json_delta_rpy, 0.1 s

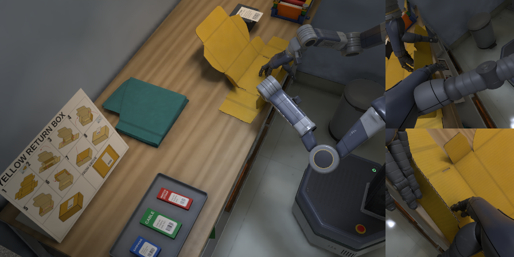R 499 -33 827, -22 -6 -97, 95 21 -23, 96, tips 15 -12 123, 21 107 124, -2 133 116, -12 107 121, -28 105 102. L 470 158 828, 0 8 -100, -1 100 8, 96, tips 122 -1 31, 29 -132 108, 5 -153 102, -12 -146 97, -26 -98 105. Base. Camera 311 1186 2008, 27 -54 -79, -90 -44 -1

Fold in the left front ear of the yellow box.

{"right": {"position": {"x": 0.3, "y": -0.2, "z": -0.2}, "grip": 0.97, "index": {"index_x": 0.5, "index_y": -1.4, "index_z": 0.1}, "middle": {"middle_x": 0.2, "middle_y": -4.3, "middle_z": 0.4}}, "left": {"position": {"x": -4.0, "y": 15.7, "z": -0.3}, "rotation": {"roll": 0.0, "pitch": 0.0, "yaw": 2.6}, "little": {"little_x": -0.2, "little_y": -2.9, "little_z": -1.9}}}
